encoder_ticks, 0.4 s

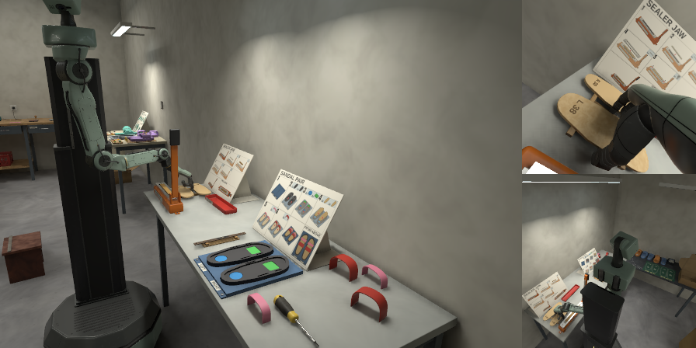R joints -112 4 88 -15 -58 26, -90 498 25, 0 0 -100, 0 100 0, 58, tips 19 4 149, 19 109 150, 8 52 89, -13 48 80. Torso joints 771. Base. Camera 1810 -25 644, -85 47 -26, 48 88 1
775,2090,3050,1873,1388,2346,58,19,4,149,19,109,150,8,52,89,-13,48,80,771,0,0,2048

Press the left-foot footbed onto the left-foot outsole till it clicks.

775,2089,3051,1872,1389,2347,47,19,11,148,19,100,148,8,52,89,-13,48,79,771,0,0,2048
